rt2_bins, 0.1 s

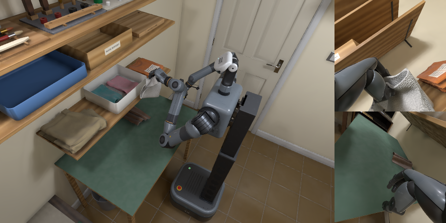R 428 -364 95, 1 0 -100, 59 81 0, 36, tips 17 20 124, 26 73 124, 6 73 125, -15 73 121. L 520 -5 526, 74 -15 -66, -64 15 -75, 5, tips 10 -27 122, 23 -47 124, 6 -50 126, -13 -50 122. Base. Camera -58 998 1365, 29 -64 -71, -88 -47 7

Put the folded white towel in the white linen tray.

0 128 128 128 128 128 128 159 128 128 128 128 128 128 128 128 128 128 128 128 133 129 137 128 124 134 255 128 128 128 128 128 128 128 128 128 128 128 128 128 128 128
